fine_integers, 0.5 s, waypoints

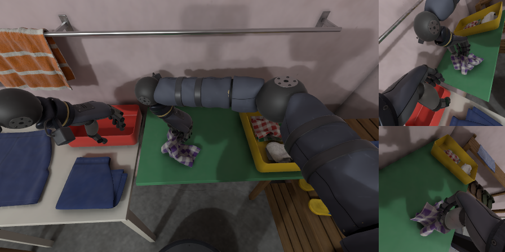R 508 44 918, -1 20 -98, 8 -98 -20, 0, tips 16 44 122, 21 58 125, 4 58 124, -12 53 122, -27 55 109. L 438 228 1013, 7 -5 -100, -79 60 -9, 43, tips 15 -18 124, 21 -76 125, 4 -76 125, -13 -76 122, -28 -79 109. Base. Head 0 50. Camera 127 0 1417, 64 0 -77, 0 -100 0
50815,4431,91844,-29346,-1235,9,0,1635,4377,12168,2102,5786,12466,389,5754,12422,-1236,5346,12172,-2730,5531,10937,43848,22839,101270,-13771,27788,-1185,4343,1456,-1764,12417,2113,-7583,12526,393,-7629,12520,-1279,-7615,12203,-2756,-7874,10946,0,0,0,-3,8743

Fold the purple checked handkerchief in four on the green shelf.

50945,1176,88835,-28177,-1179,158,35,1715,5183,11854,2048,4978,12163,403,5517,12320,-1237,5379,12171,-2740,5571,10938,43838,22847,101308,-13845,27730,-1172,4353,1470,-1807,12419,2108,-7572,12524,397,-7595,12515,-1274,-7503,12199,-2761,-7857,10946,37,0,-1,18,8741
